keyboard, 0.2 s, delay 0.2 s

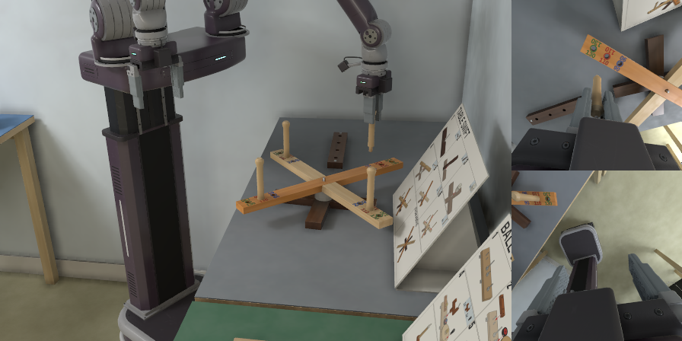R -234 402 1307, 0 100 0, -76 0 -65, 94. L 292 549 1532, 1 100 0, -69 0 -72, 20. Base. Camera 739, -2 41 91, 100 4 0

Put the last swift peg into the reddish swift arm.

L> d10 f4 s18 x1
